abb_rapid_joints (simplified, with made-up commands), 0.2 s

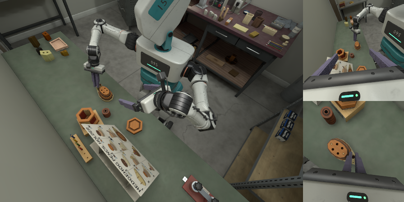R joints 122 96 -120 136 -98 76 21, 359 -345 931, 30 11 -95, 35 -94 0, 12. L joints 89 33 -36 83 120 -101 143, 434 79 1267, -11 -79 -60, -97 21 -10, 128. Torso joints 352. Base. Camera 717 319 1789, -48 -26 -84, -56 82 7
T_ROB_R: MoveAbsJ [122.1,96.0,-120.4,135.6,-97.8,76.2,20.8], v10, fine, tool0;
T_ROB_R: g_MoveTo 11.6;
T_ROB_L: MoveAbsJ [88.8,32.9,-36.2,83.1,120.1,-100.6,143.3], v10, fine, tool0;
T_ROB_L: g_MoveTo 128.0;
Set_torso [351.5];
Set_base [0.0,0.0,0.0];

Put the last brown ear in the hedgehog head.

T_ROB_R: MoveAbsJ [120.3,95.8,-121.9,135.3,-99.8,73.8,21.0], v50, fine, tool0;
T_ROB_R: g_MoveTo 0.5;
T_ROB_L: MoveAbsJ [88.9,32.6,-36.4,82.8,120.0,-100.7,143.2], v10, fine, tool0;
Set_base [0.0,0.1,0.0];
